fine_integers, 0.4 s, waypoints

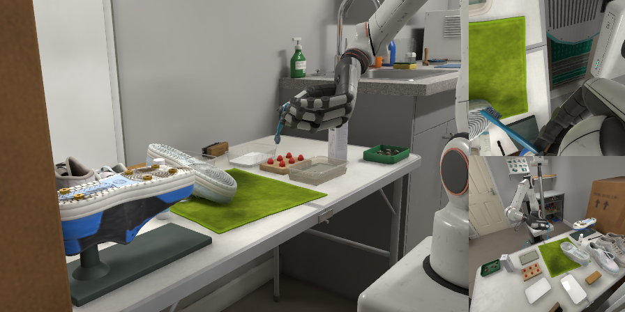R 484 -54 909, 56 82 -15, -58 25 -77, 0, tips 22 55 176, 30 75 178, 6 75 177, -17 73 172, -39 74 155. Base. Camera -112 767 1072, 66 -71 -24, -74 -67 -3
48422,-5384,90950,-13856,10286,570,0,2210,5513,17600,2962,7530,17775,568,7468,17722,-1735,7254,17178,-3910,7413,15534,0,0,0

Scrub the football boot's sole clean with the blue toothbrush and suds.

46260,5864,93072,-15314,7626,749,0,2654,9691,15584,2717,4639,16282,662,6802,17446,-1649,6634,16898,-3902,7501,15535,6,-19,1
